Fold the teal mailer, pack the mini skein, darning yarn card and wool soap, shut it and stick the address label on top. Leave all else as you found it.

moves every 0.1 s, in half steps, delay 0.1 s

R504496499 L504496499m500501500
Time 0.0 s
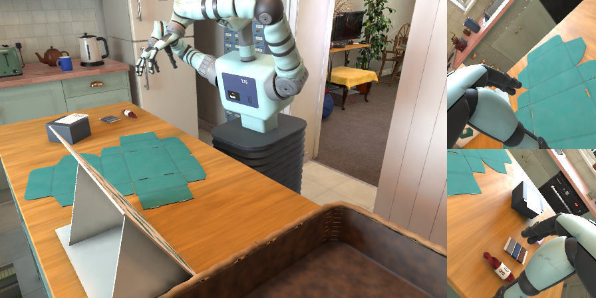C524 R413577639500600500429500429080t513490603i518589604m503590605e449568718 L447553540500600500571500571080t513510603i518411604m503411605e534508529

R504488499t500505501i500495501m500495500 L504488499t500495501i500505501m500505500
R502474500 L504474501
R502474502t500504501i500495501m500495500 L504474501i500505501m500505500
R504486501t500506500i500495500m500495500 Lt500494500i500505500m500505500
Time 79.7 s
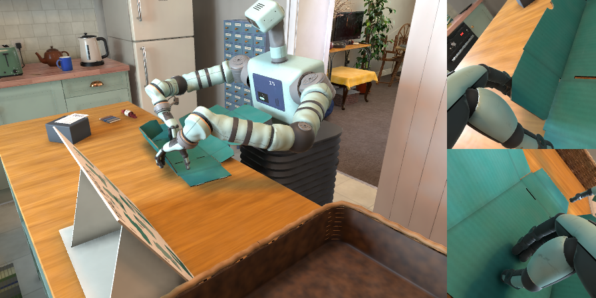C524 R449625549500600500551500414021t512522605i517556606m503556605e446592639 L459618486499597523598505481069t512502605i518420605m503419605e553592478

R500498502500500500500
hold
hold
Ri501500499
hold
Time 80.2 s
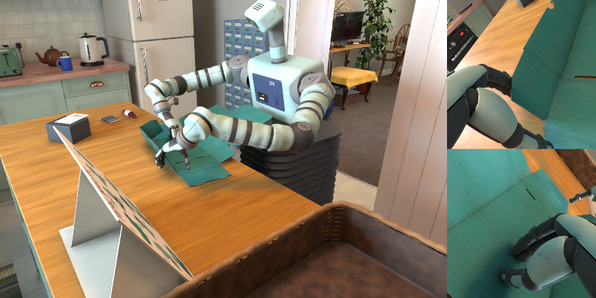C524 R449624549500600500551500414021t513523605i517556606m503556605e446592639 L459618486499597523598505481069t512502605i518420605m503419605e553592478

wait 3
R502500502
Rt500500499i499500500 L502496502
R500502502
hold
R500502502
hold
R500504502
R500508502 L502498502
R501510504t501501501
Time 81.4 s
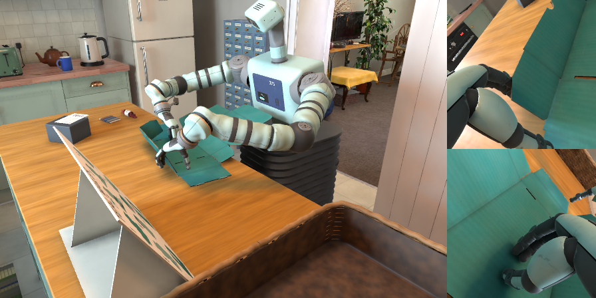C524 R449625549500600500551500414020t512523604i517556605m504555605e446593639 L459618486499597523598505481069t512502605i518420605m503419605e553592478

R501512504i501500501
R501514504
R503516504
R503518504
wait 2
L523484516498498502500t500497500m500505500
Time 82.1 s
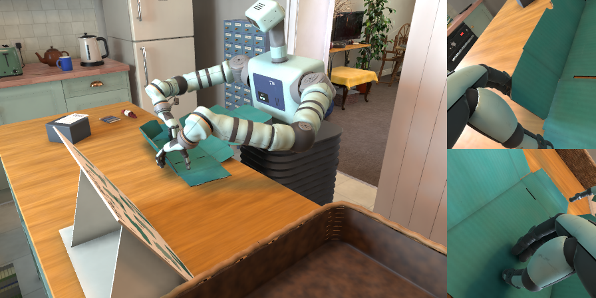C524 R449625549500600500551500414020t512523605i518555605m503556605e446593639 L460618486499597523598505481069t512502605i518420605m503419605e553592478

L547474534495498505500t500492500m500510500
Rt502500500 L553482555493498505500t500498500i500503500m500501500
L543496575491500506500t501486501i500512501m500502500
L516504586491500508500t501472498i500522500m500505499
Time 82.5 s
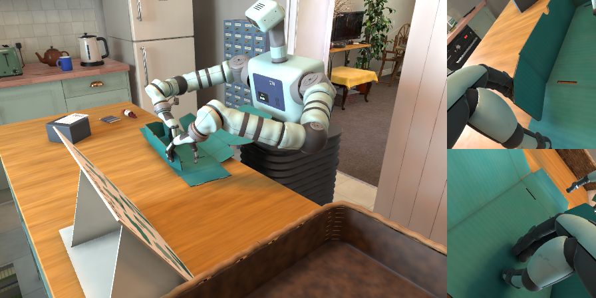C524 R449625549500600500551500414020t512523605i518555605m504555605e446593639 L467615492496598519598507482061t513496605i517420605m503426605e562591474

Rm500501500 L488510588491500508500t503459490i500530496m500515498
L465512574491500508500t503465488i500525494m500515497
Rt503501500 L448512557491500508500t499518501i501489500m500499501
Ri500501500 L440516540491502506500t498530505
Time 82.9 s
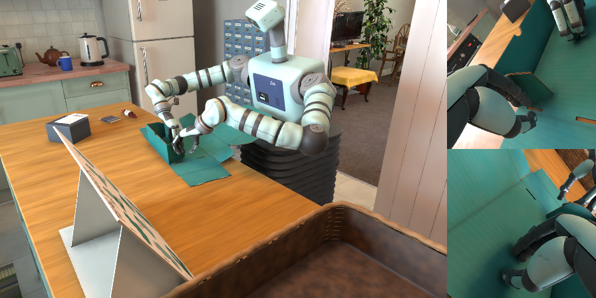C524 R449625549500600500551500414020t512523604i518555605m504556605e446593639 L466617510490599512598512482006t515462599i517449603m503436604e560594475

L450514524493502505500i501481503m501489503
Ri500501500 L491488498500500500500m501492501
Rt503501501m500499500 L533456471506500497500
Rm500499500 L548438454507500495500
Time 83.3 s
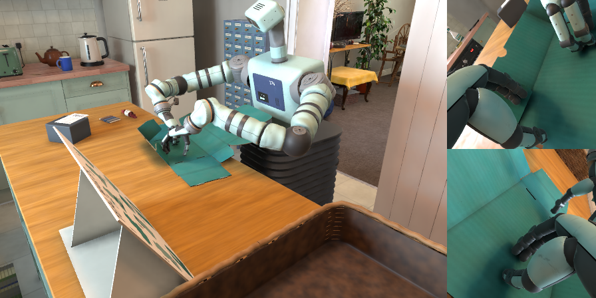C524 R449625549500600499551500414020t512523604i518556605m503556605e446593639 L458619514487599508597514481048t513490605i518430606m504428606e552595479

Rt504500501 L543434449509500492500t500501500
L528436452507500493500m500502499
L516444458507502497500m499503499
L519462472511512502500
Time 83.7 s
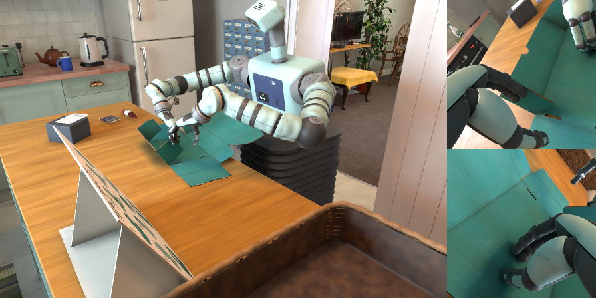C524 R449625549499600500551500414019t512524604i518556605m504556605e446593639 L466606504492599513598511482051t513492604i518430606m504426606e560586474

L532482486512522508500
Ri500500501 L542492498514528510500m500501500
Rt505499501 L547496503516528511500
L548500505516528511500
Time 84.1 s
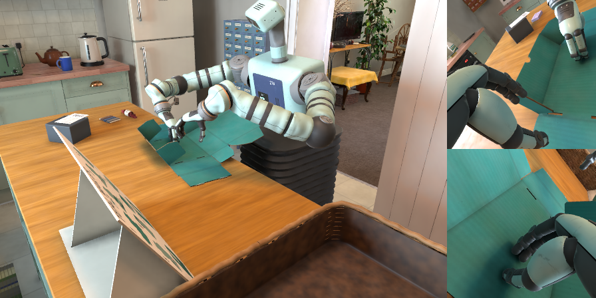C524 R449625549499600500551500414019t512524605i518556605m504555605e446592639 L473601501490597523594517469050t513492604i518430606m503429605e567587472

Rt505500500 L548504507514528512500
L547510509514524512500
Rt506500500i500502500 L547516513514518512500
L557530520512506510500e561546509
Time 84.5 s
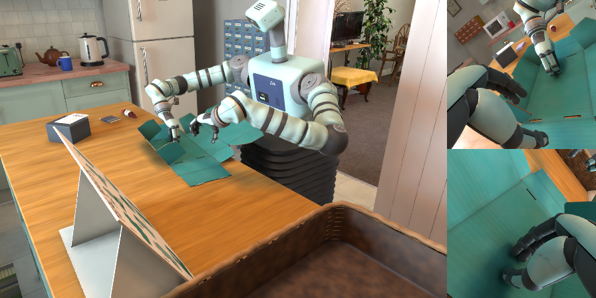C524 R449625549500600500551500414020t512523605i518555606m504555605e446593639 L484601502486592536584530454050t513492604i518430606m503429605e576593472

L568544526512494508500
L571554531512488508500
R501518504500502500500 L568560536512488510500
L553558543510490508500
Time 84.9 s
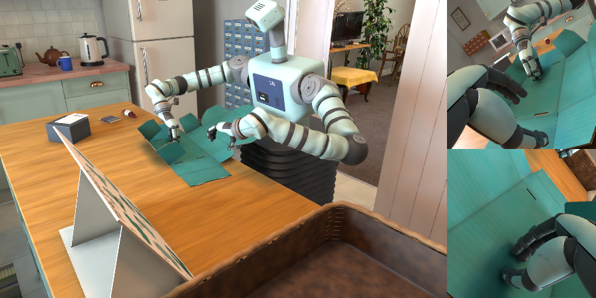C524 R449625549500600500551500414020t512523604i518555605m504555605e446593639 L498610508478587544582541459050t513492604i518430606m503429605e594603475

L530546549509492506500
Rt507500500 L485516539504498501500
L445488521502504498500
L426468498499510494500
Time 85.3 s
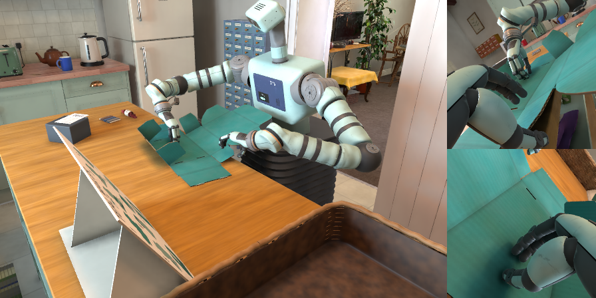C524 R449625549499600500550500414020t512523604i518555605m504555605e446593639 L503619517471583548581547466050t513492604i518430606m503429605e604611481

L425460482499514492500
Ri500502501 L424464486496520491500
L427474502494526489500t499498500
Rt502500501m500501500 L437482522494528489500
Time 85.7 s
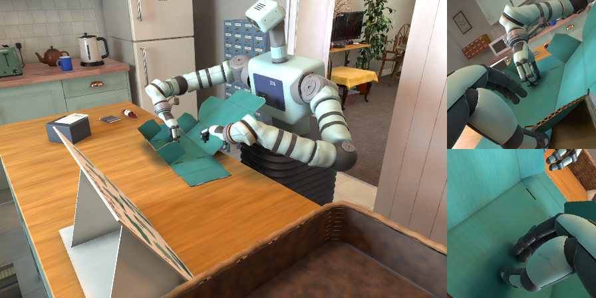C524 R449625549500600500550500414019t516523604i518555605m504555605e446593639 L487613515482585549580542457051t513493604i518430606m503429605e582607476

Ri500503501 L451488542494528489500
Rt500500501 L474492564496526491500t499497500
L491496579499522492500
Rt499499500 L498510576499518494500
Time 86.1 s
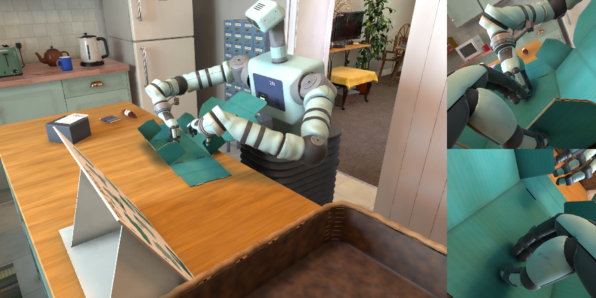C524 R449625549500600500550500414019t516524605i518555605m503556605e446593639 L477610523500588548572534439051t512493604i518430606m503429605e561602478

Rt498498500 L500524565497516494500
R500518502 L496534554497516494500t501498500
Rt497498500 L496534542499514496500
L510502510502502500500t502498500
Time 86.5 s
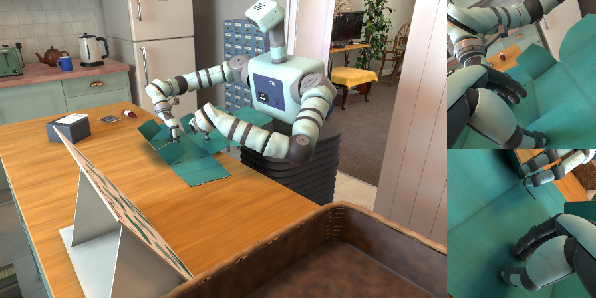C524 R449625549500600500550500413020t516523604i517555605m503556605e446593639 L477615538511588546564529429050t511492604i518430606m503429605e553604482

Rt496498501i501503501 L526466477503488504500
L535446459501482506500
Rt495498501 L541444458501480506500t501500500
L551456470503484506500t500501500
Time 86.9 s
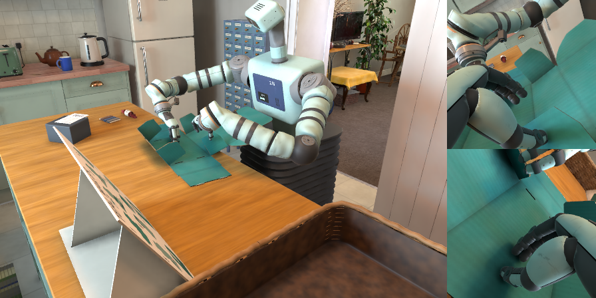C524 R449625549500600499550499413019t515524604i517555605m503556605e446593639 L482611535506588547567531433048t513490604i518430606m503429605e559603479

Rt494498500 L560468483503488504500t500502500
L553478492500492502500
Rt494498500 L540484494500494502500
L520490496
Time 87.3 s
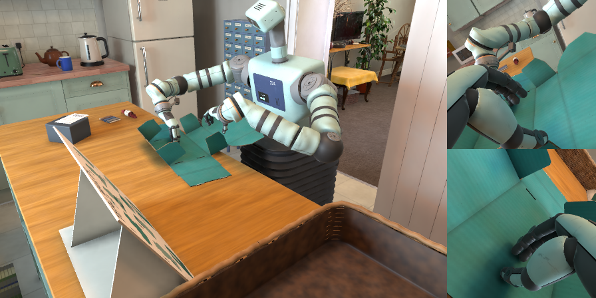C524 R450625549500600500550500413020t515523605i518556605m503556605e446593639 L494603531498588548572534440049t513491604i518430606m503429605e574599474

Rt493498500 L506496499
hold
Rt492498500
Ri501503500
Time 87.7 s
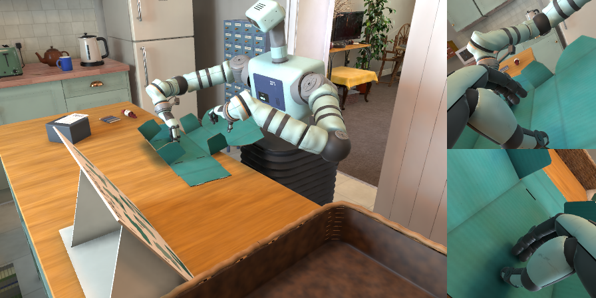C524 R450625549500600500550500413020t515523604i518555605m503556605e446593639 L496602530497588548573535441050t513492604i518430606m503429605e578598473

hold
R503518504t493498500 L503500504 B502501498
R507518503500496500500 L507500507500498500500 B504503495
R511516504t497497501 L514498508500496500500 B507505493
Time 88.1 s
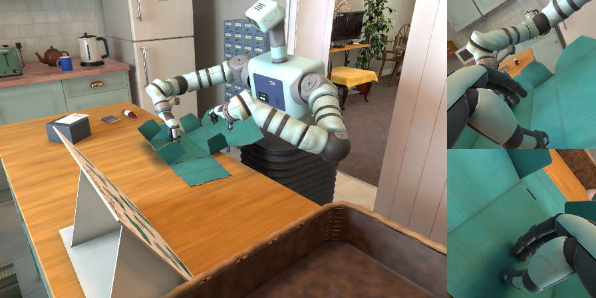C524 R450625550500600500550500413020t510523604i518557605m503556605e446593639 L496602530497588548573535441050t513492604i518430606m503429605e577598473

R515516503500496500500i500501501 L518498509500496500500 B509506491
R517516505500494500500t500498501 L520500508500496500500 B510507489
R517518505500494500500t501498501 L520500510500496500500 B511507488
R515518505500496498500t502498500i499501500 L521498512500496500500 B510507489
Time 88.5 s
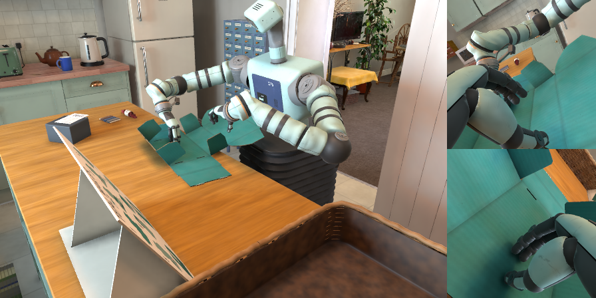C524 R450625549499600500550500414021t508523605i518556605m504556605e445593639 L496602530497588548573535441050t513492604i518430606m503429605e576597468

R511518506500496498500t503498500 L514498512502496498500 B508506491
R509518506t503499500 L512498508 B506504493
Rt503499501i499500501 B504502496
R501516504t504499501 L501498504
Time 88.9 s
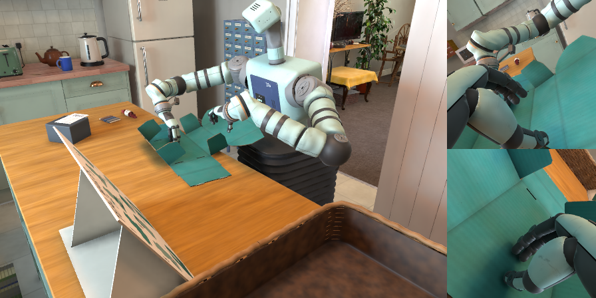C524 R450625549500600500550500414021t509522604i518556605m504556605e444593639 L496602530497587548573535442050t513492604i518430606m503429605e574596463

Rt505499501
hold
Rt506500500
hold
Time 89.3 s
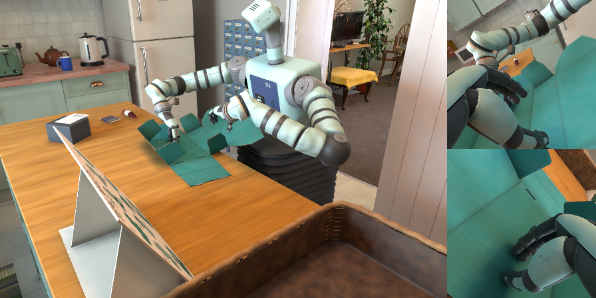C524 R449625549500600499550499414021t509522604i518556606m504556605e444593639 L496602530497587548573535441050t513492604i518430606m503429605e574596463

Rt507500500
hold
Rt505500500
R499518504502500502500t504500501
Rt504501501
R500484502500500500500t503494501i500508500m500506500 L487498498499494496500t500494500i500505500m500505500
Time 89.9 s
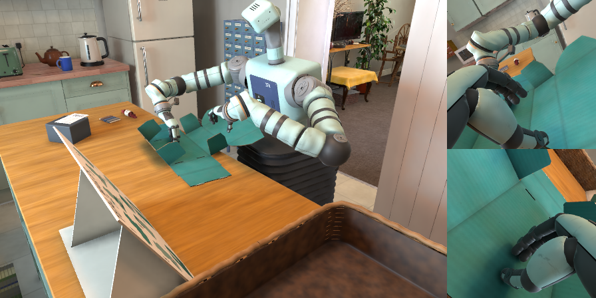C524 R450625549500600499550499414021t514522604i517556606m504556605e444594639 L496602530497587548573535441050t513492604i518430606m503429605e574596463

R500460502t503486500i500515499m500511500 L468496494496484491500i500510500m500510500
R505430503t498484499i500515499m500514500 L456494492493476487500i500506500m500505500
R507408507t496489499i500509499 L449492491493470483500t500496500i500505500m500505500
R501402514i500503500 L447492488493468483500t500496500i500503499m500503500
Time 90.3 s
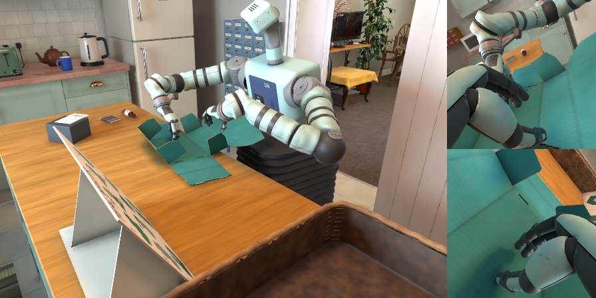C524 R449617549501600499550499414041t517513605i517568605m503565605e443588639 L490602528498589546581528449038t513487604i518437606m503436605e570593462

R482408524496502499500t498499500 L444494486495468483500i500502500
R458430538489506496500t499500500 L441496487495468483500t500497500i500504500m500501500
R435462553484510493500 L441494489493468483500t501486497i500510498m500504499
R420484562480512490500 L441494489490468481500t500497500i500502500m500501500
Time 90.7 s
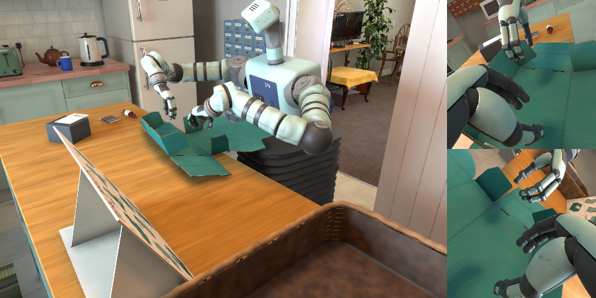C524 R445598554501600495548495413050t513508604i517571605m503571605e442578643 L477601525500591542594514469032t513483604i518439605m503439605e559585463

R419492564478514490500 L441494489492468481500t499501500i500497500
R419494564478514492500 L443494488493468483500i500494501m500499501
R418494562480514492500 L444494486493468483500
R420496560480514492500 L442494487493466483500m500499500
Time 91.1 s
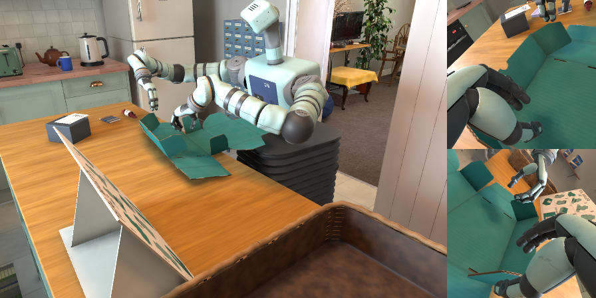C524 R427595567507597478538477410050t513508604i517571605m503571605e444583657 L464600522504592538600499492028t513481604i518441605m503440605e547579465

R420498562480514492500 L442496487493466483500
R425510557480514494500 L442496487493468483500
R436528549483512495500 L442494487493468483500
R456548535489508496500 L444494486492468481500
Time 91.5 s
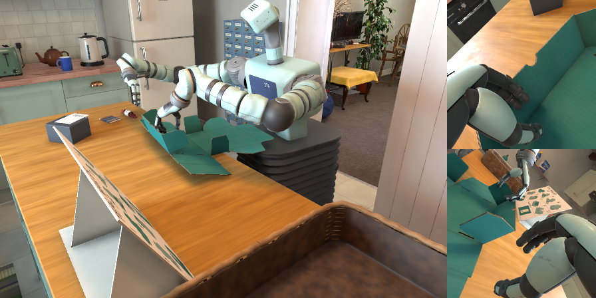C524 R409596580511592463527461412050t513508604i517571605m503571605e446587663 L451600518508593535598485516030t512482604i518440605m503439605e534572472

R477562519 L446498484492468481500
R493564507 L448508485493474485500
R502558502 L456526484496482489500
R504540499 L471542487499488492500
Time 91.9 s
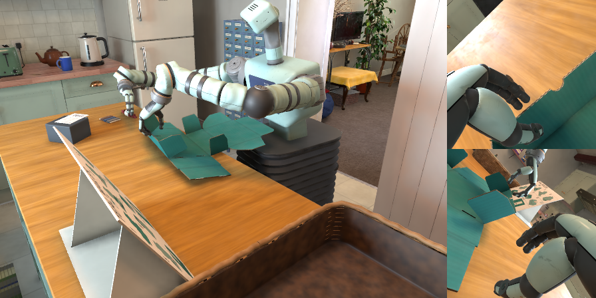C524 R402608585511590457523456413050t513508604i517571605m503571605e448594663 L438600515514594533588474539030t512482604i518440605m503439605e522566481

R504514499500500500500 L491554496
L507556503
L520548508
R504496499 L520532508
